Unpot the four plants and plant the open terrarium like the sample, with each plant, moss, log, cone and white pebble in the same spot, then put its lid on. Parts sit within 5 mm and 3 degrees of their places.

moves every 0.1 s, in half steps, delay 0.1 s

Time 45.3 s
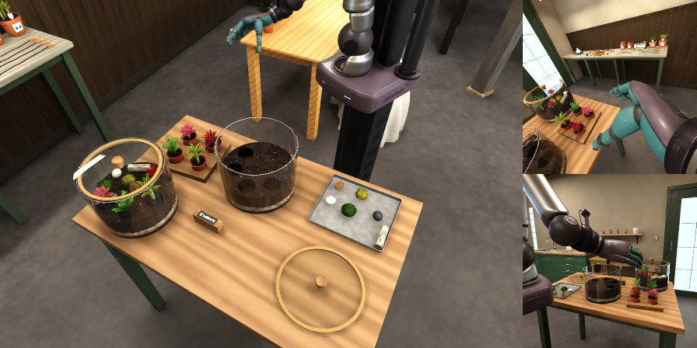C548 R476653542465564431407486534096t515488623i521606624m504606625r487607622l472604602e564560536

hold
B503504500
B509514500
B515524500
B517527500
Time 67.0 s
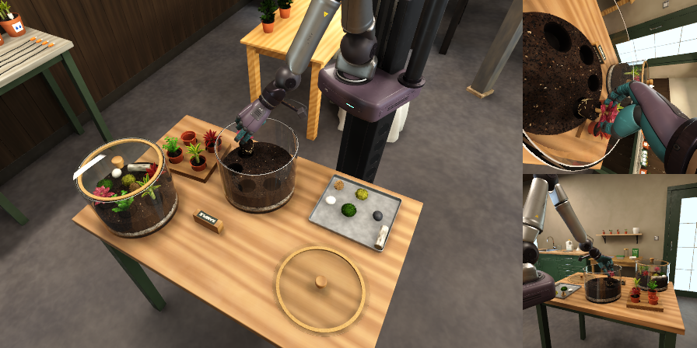C548 R477691464457584534446506416033t514523624i524572626m506572625r490542557l478541552e550567492

R501520501508500506500
R500526503508500506500
R501538504
R500546503
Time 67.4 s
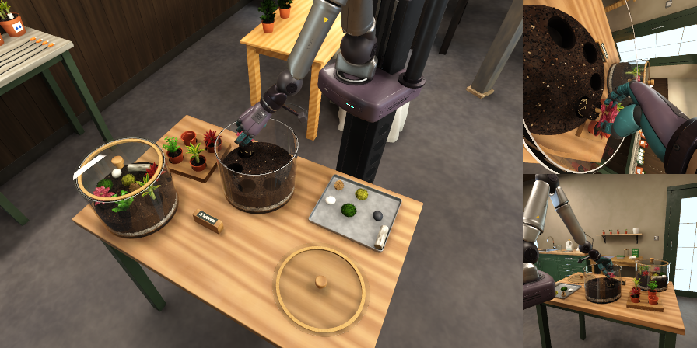C548 R477693464455581537445508417033t514523624i524572626m506572625r490542557l478541552e550569487

R501544501
R500536503t500504500m500496499
R503522503t500501500m500498500
R503510503t500499500i500501500m500501500
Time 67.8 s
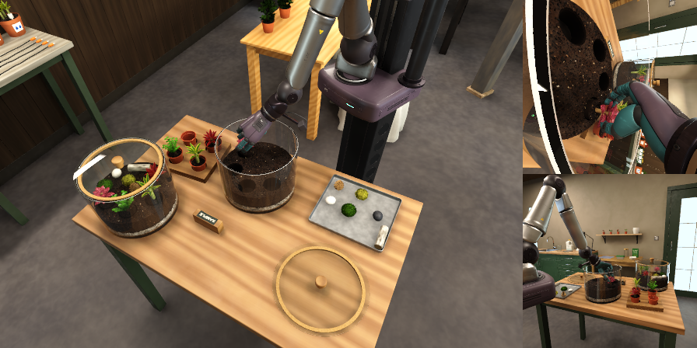C548 R477701464454580538445509417034t514523624i524572626m506572625r490542557l478541552e544573483

Rt500497500i500504500m500503500
Rt500495500i500506500m500505500
Rt500483500i500518500m500517500r500499504l500499503
Rt501483500i500521499m500519499
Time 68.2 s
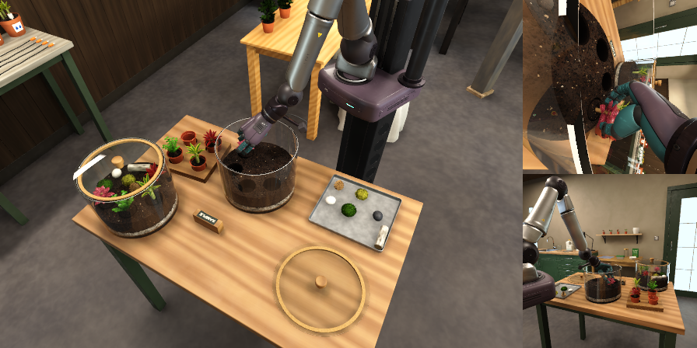C548 R477702464454580538445509417040t514520625i524575626m506575625r490542557l478541552e542574482

Ri500514499m500512500
Ri500502500m500503500r500500502l501498503
Ri500497500r500500502
Ri500497500r500500502l501499503
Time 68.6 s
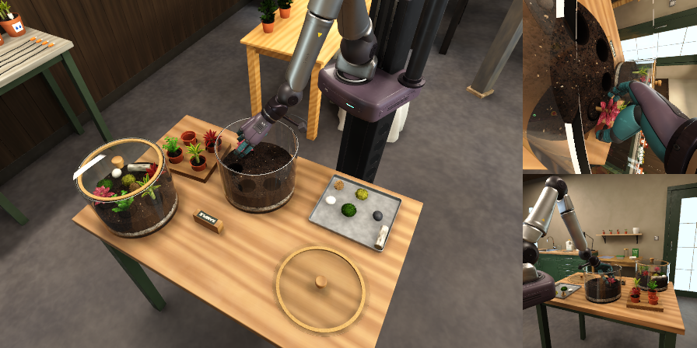C548 R477702464455580538445509417074t515504625i524594625m506592625r490541561l478539555e542574482

Rm500499500r500500502
Rr500500502
Rr500500502l500501501
hold
Rr500499501l500501501
R500498503
R497494500
R494484497
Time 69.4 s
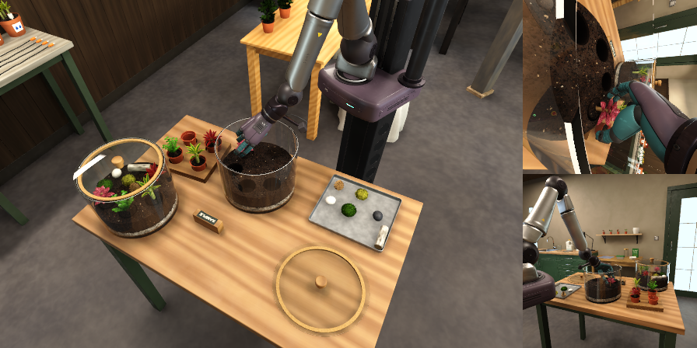C548 R477702464455580538445509417073t515503625i524591625m506591626r490540566l479539559e542574482

R494466497
R497444500e551472520
R501418501
R503402503
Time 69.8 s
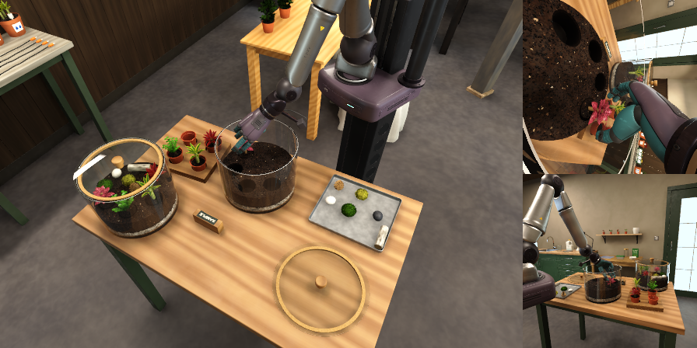C548 R476696464455580538445509417073t515503625i524591625m506591626r490540566l479539559e546572484

R501404501
R500418503
R500430503
R491428503500494500500t500496500i500504500m500504500
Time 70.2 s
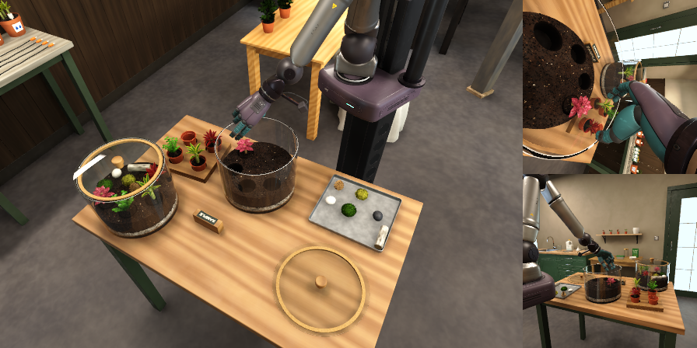C548 R476680464455580538445509417073t515503625i524591625m506591626r490540566l479539559e561565490

R477416505497482500500
R465426509496476499500
R457456516497478497500
R455488516497484497500e449492542
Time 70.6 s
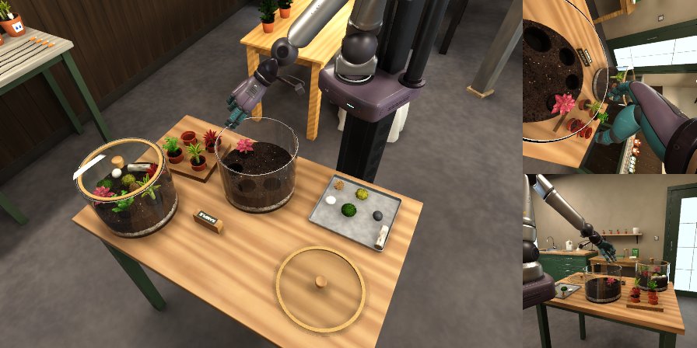C548 R473668464452581532454508412080t515499624i524594625m506594626r490540566l479539559e570563495

R456504512499488499500e443498530
R457506511499488499500e445500523
R460508511499488499500e452504511
R446512513497484497500e446512491
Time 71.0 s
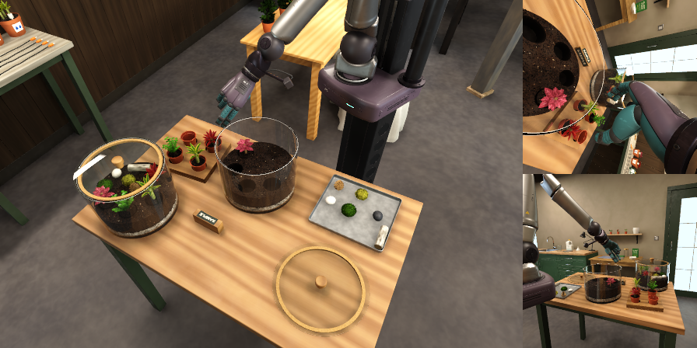C548 R465668466450582528461508408081t515499624i524594625m506594626r490540566l479539559e561562501

R418522519496478499500e424524471
R389530524494470497500
R372536527494466497500
R370538529494464497500
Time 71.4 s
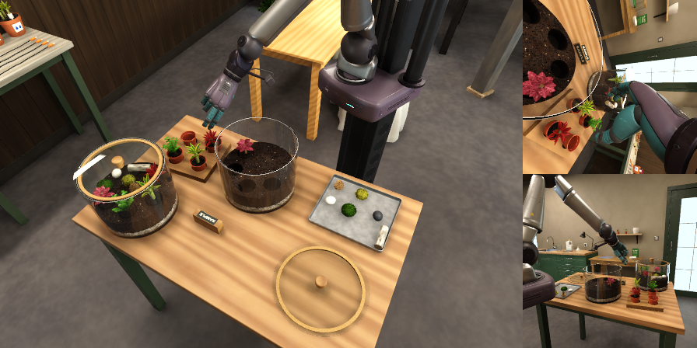C548 R451672468449584520474506404081t515499624i524594625m506594626r490540566l479539559e549566497

R370540529494464497500
R372540530494466497500
R372540530493466496500
R382548528494464494500
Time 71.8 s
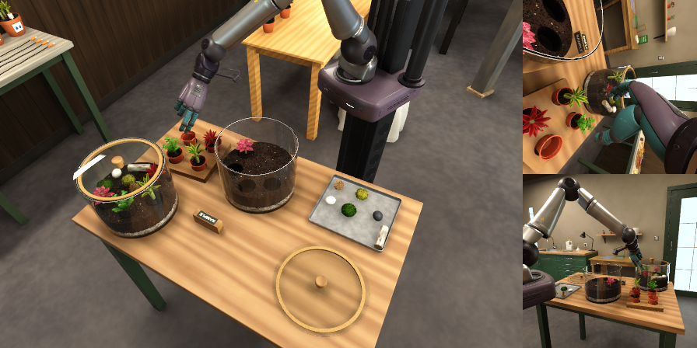C548 R428679472448585506494504400081t515499624i524594625m506594626r490540566l479539559e526578492

R399564526496464496500
R426574519494466497500
R457568511496474499500
R482550507496484499500
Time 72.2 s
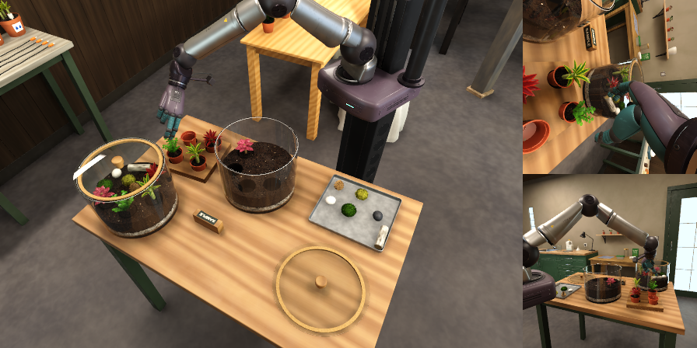C548 R411690475451587493515501401081t515499624i524594625m506594626r490540566l479539559e506596496

R497526503497492500500
hold
hold
hold
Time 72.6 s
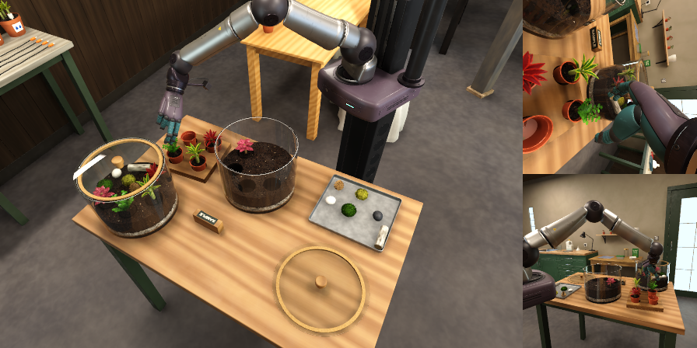C548 R410695476452587489520499402081t515499624i524594625m506594626r490540566l479539559e500603498

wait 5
R501498499
R503498497
hold
hold
hold
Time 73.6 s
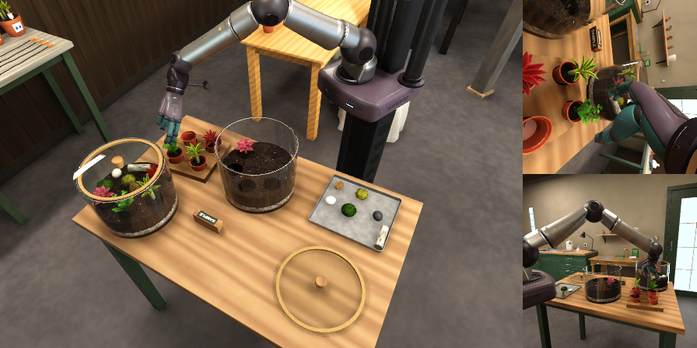C548 R410695475452587490520500402081t515499624i524594625m506594626r490540566l479539559e500603498

R503516500501500501500
R503534500
R504552499
R503556500
R503548503
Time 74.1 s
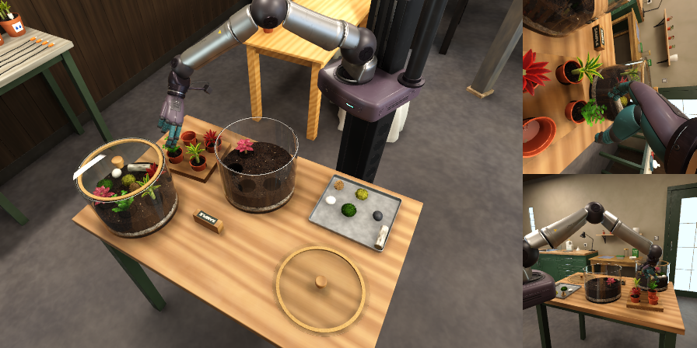C548 R410700475451587490520500402081t515499624i524594625m506594626r490540566l479539559e499605497

R503536503
R503518500
R503508500
hold
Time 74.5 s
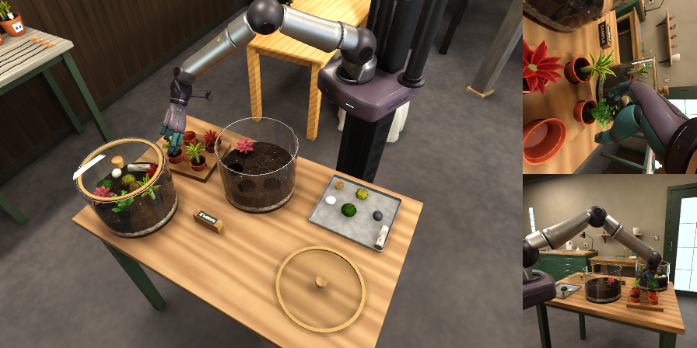C548 R410707475451587490520500402081t515499624i524594625m506594626r490540566l479539559e497609498

Rt500505500i500493500m500494500
Rt500511500i500487500m500488500
Rt500511500i500487500m500488500
Rt500510500i500494500m500495500
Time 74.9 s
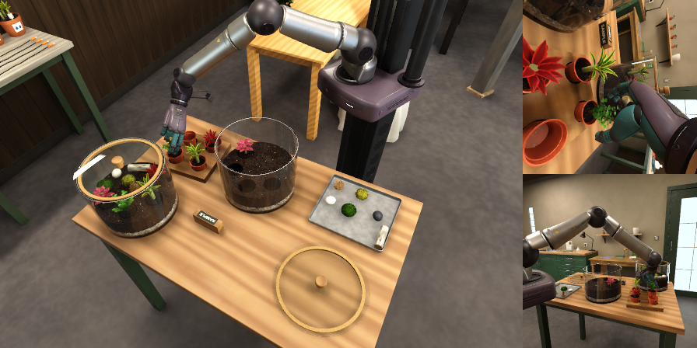C548 R410708475451587490520500402074t515501625i524590625m506591626r490540566l479539559e497609498

Rt500503500i500497500m500496500
Rt500503500i500499500
Ri500497500
Ri500499500
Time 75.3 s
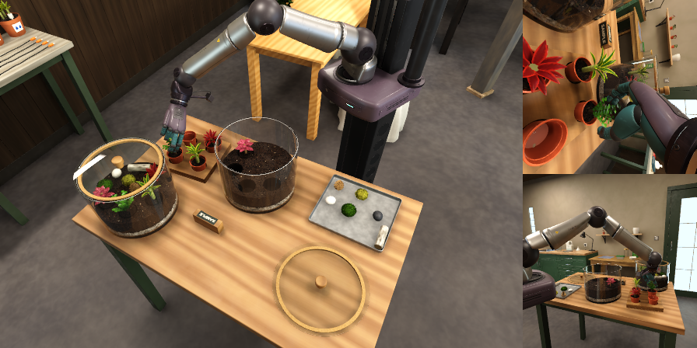C548 R410708475451587490520500402055t515511625i524581625m506582626r490540566l479539559e497609498

Rt500503500i500498500m500497499
Rt501508499i500496500m500495499r500500497l500500497
Rl501500497
Rt500508499r500500497
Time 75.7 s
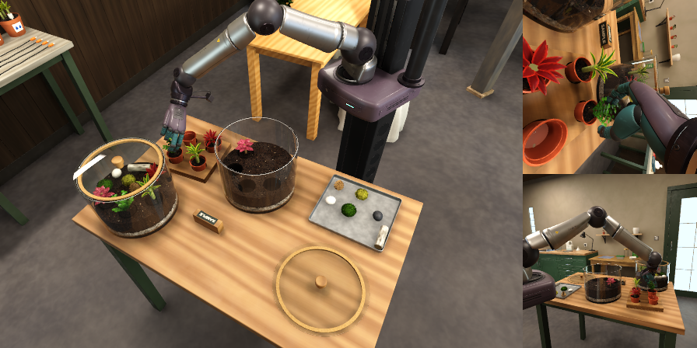C548 R410708475451587490520500402049t515514624i524577625m506580625r490540564l479539558e497609498

Rt500509499i500496500m500492499r500500497l501501498
Rl500500498
R503496500t499509499r500500497l500500498
R503482500m500492498r500500497l500500498
R503466500
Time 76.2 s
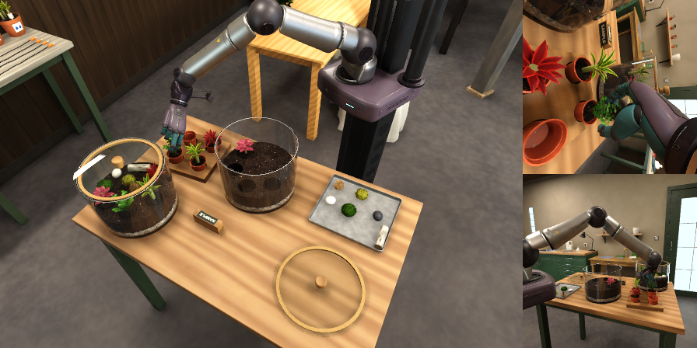C548 R410707475451587490520500402046t516515624i523574625m506579626r490540560l479540554e497609498

R501444501r500501498l500501498
R501430501
R501428501
R503438500r499501499l500501499
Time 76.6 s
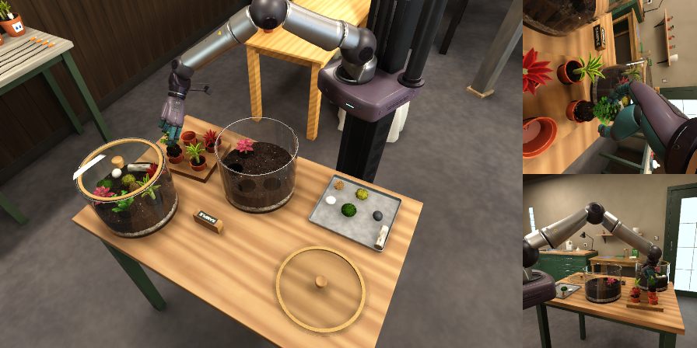C548 R410698475451587490520500402046t515515624i523574625m506579625r491541558l479541552e499605497

R503460500
hold
Rr500501499
hold
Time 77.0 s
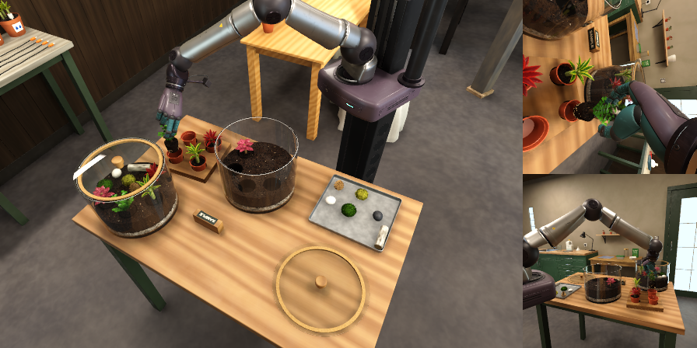C548 R410692475451587490520500402046t515515624i523574625m506579625r490542557l478542552e502601497

hold
R503476500500498500500
R506454500500496500500
R513424496501494501500
R523408492503492500500
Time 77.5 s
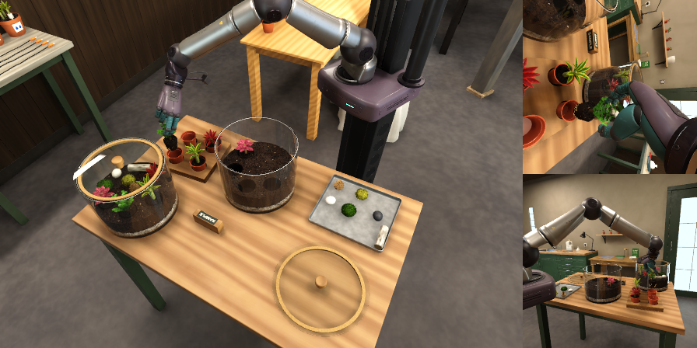C548 R410688475451587490522500402046t515515624i523574625m506579625r490542556l478542551e503600497

R538402482501492499500e544446499
R553408474503490497500
R568422464503490497500
R580434459503490497500
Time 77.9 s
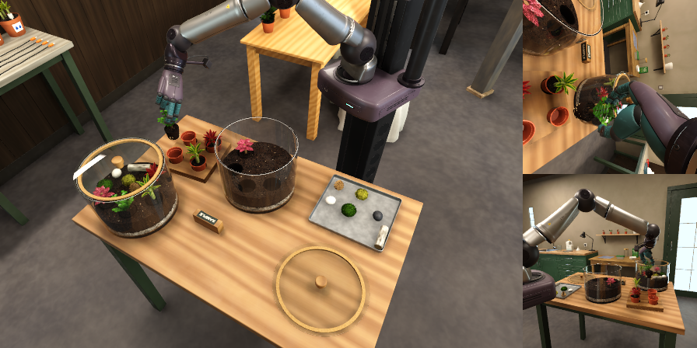C548 R417672472452587488527502404046t515515624i523574625m506579625r490542556l478542551e510591497

R588446456501490499500
R591452456501492499500
R593456454501492499500
R593456454503492497500
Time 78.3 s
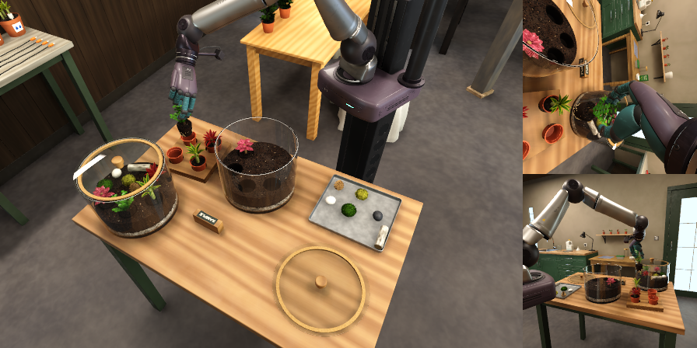C548 R431663464453588487532503405046t515515624i523574625m506579625r490542556l478542551e522580494

R593456452503490497500
R593456454503490497500
R593456454501492499500
R593458454501492499500
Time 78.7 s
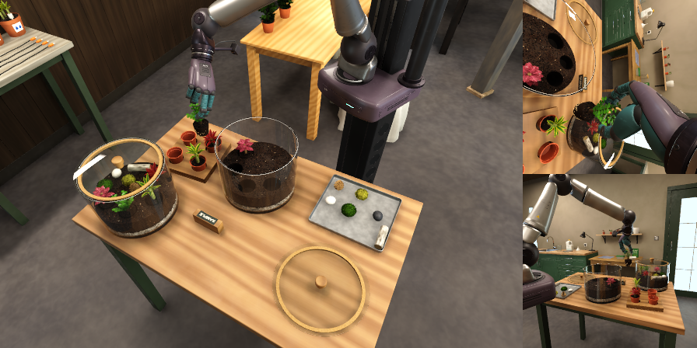C548 R447656456455588486537504407046t515515624i523574625m506579625r490542556l478542551e535572494

R593462454501492499500
R590472454503490497500
R574508464503490497500
R551548475503490497500
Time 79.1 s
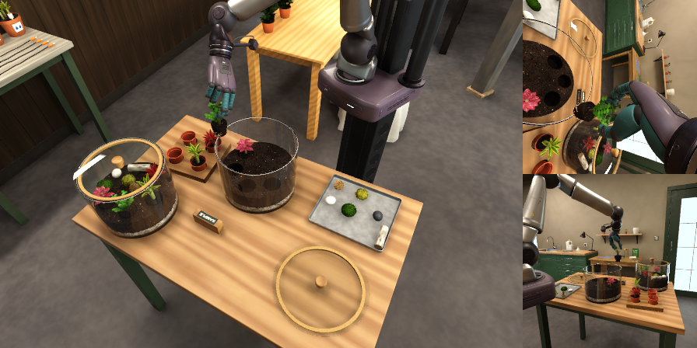C548 R462650447456589485541505409046t515515624i523574625m506579625r490542556l478542551e548566497

R528580489
R511592497
R504594501499498499500
R503594503
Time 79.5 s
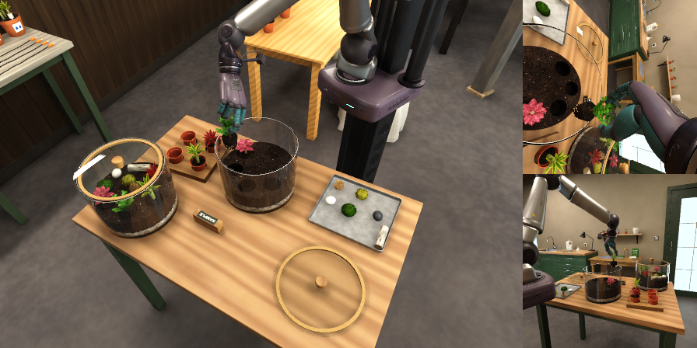C548 R467663445458589484545505411046t515515624i523574625m506579625r490542556l478542551e547567495

R503592503
R503588503
R500576503t498509499r500501499l500500499
R500558503
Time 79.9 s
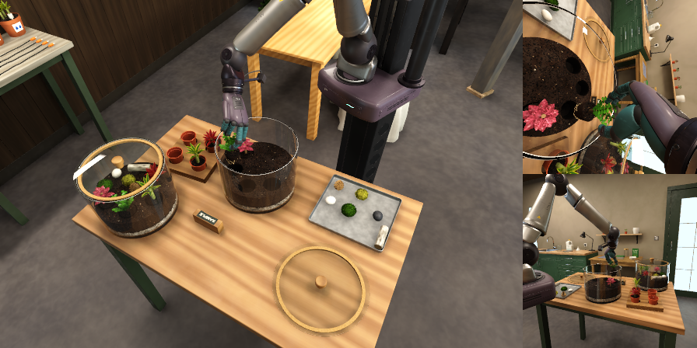C548 R468679445459589484545505411046t515515624i523574625m506579625r490542556l478542551e539572491

R500534503
R503514503
hold
hold
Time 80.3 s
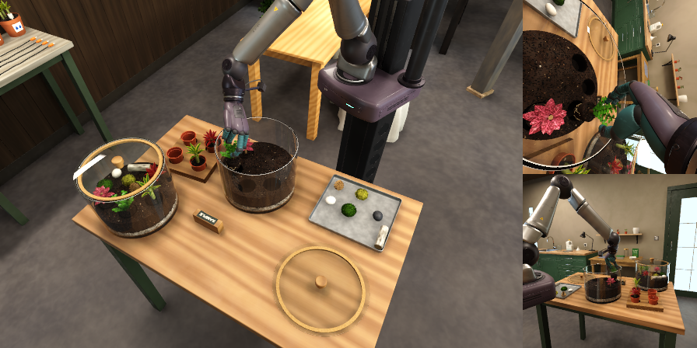C548 R467685445458589484545505411046t514515624i523573625m506579625r490543556l478542551e535575488

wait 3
Rt501509500m499492499
R501500501
R501510501
R501520501
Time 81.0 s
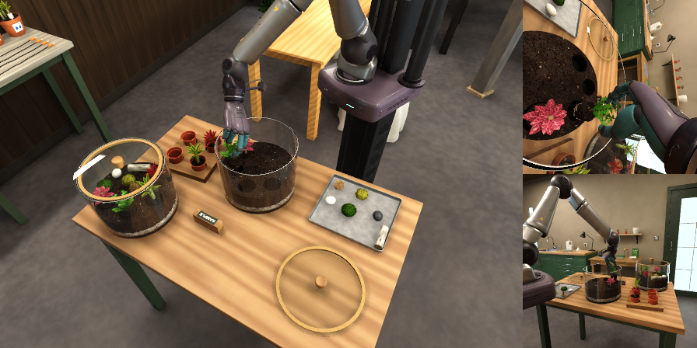C548 R468685445458589483545504411046t515515625i523574625m506579626r490543556l478542551e535575488

R500534503
R500540503
R501544504
R501542501t499510498
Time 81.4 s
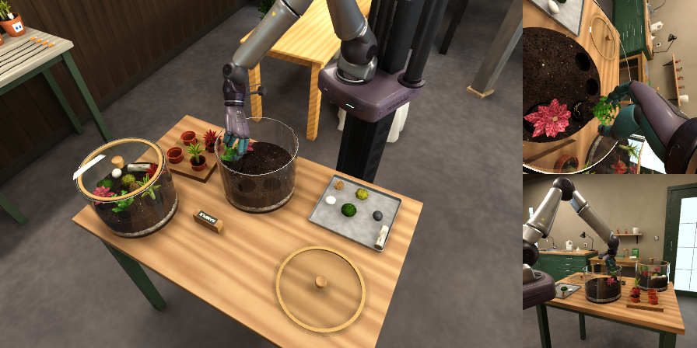C548 R467690445459590484545504411046t515515625i523574625m506579626r490543556l478542551e532577487

R501536501
R501526501t499507499m500494499
R500514503t500502500m500498500
Rt500499501i500501500m500501500
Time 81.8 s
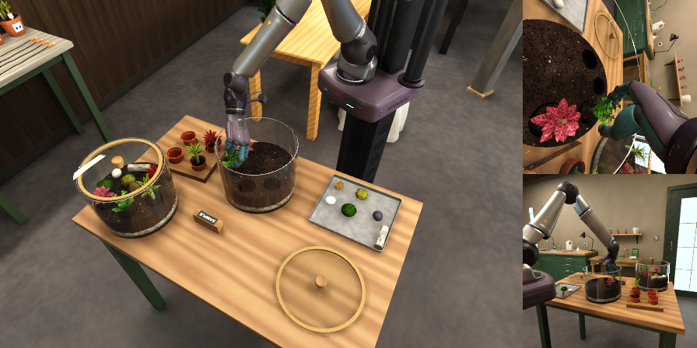C548 R467697445459589484545505411046t515515624i523574625m506579626r490543556l478542551e529580485

Rt500497500i500504500m500503500
Rt500495500i500506500m500505500
R501500501t500488500i500516500m500512500r500498504l500499503
Rt500490500m500508500
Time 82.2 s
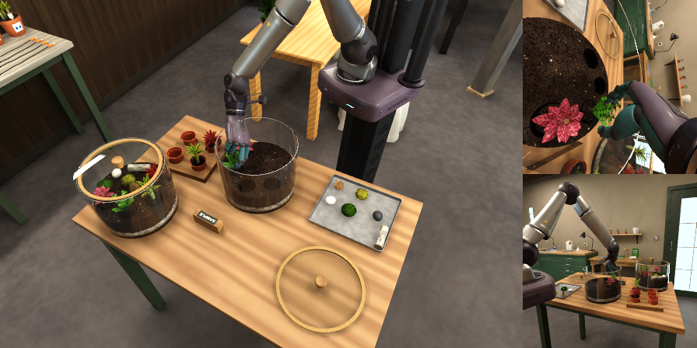C548 R467697445458589483545504411053t515512625i523577625m506582626r490543556l478542551e528580485

Rt500494500i500509500r500498507l501498506
Rt500499500l501499503
Rr500500504
Rr500500502l500500502
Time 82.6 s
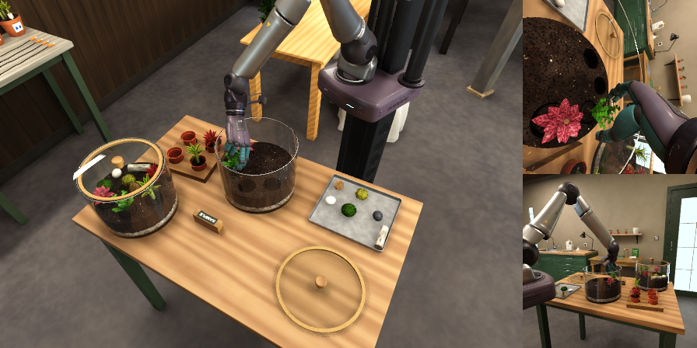C548 R467697445458589483545504411073t515502625i523590626m506590626r490540562l478539556e528580485

Rr500500502l500500503
Rr500500502l500500502
Rl500500502
Rl501500501
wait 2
